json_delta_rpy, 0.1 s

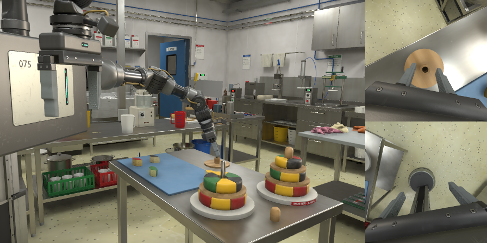R 347 -171 382, 0 0 -100, 0 -100 0, 110. L 447 798 65, 37 7 -93, 18 -98 0, 50. Base. Camera 680 -618 439, -28 95 -15, 96 29 2

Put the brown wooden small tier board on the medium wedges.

{"left": {"position": {"x": -0.3, "y": -1.0, "z": -10.4}}}
